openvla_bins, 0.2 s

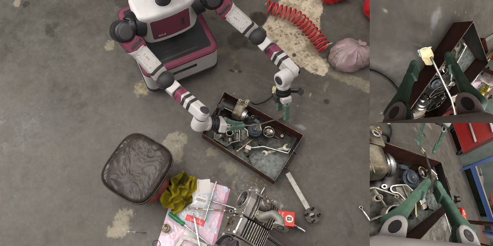R 263 13 2060, 95 7 30, 24 47 -85, 6. L 473 -51 2126, 14 73 67, 30 61 -73, 58. Camera 2072, -7 -36 -93

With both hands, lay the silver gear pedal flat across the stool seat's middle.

128 128 128 128 128 128 0 134 127 133 140 129 133 147
